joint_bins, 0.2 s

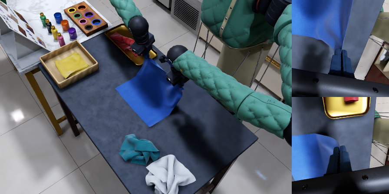R joints 88 43 -105 131 -90 80 163, 499 -102 138, -21 -3 -98, -95 -24 21, 2. L joints 94 50 -110 137 92 -76 1, 469 150 160, -21 -3 -98, -97 -11 21, 2. Torso joints 723. Base. Camera 992 712 1104, -30 -50 -81, -86 51 0

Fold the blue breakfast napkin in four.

126 127 127 125 127 127 127 6 126 127 127 124 129 128 125 8 128 128 128 128
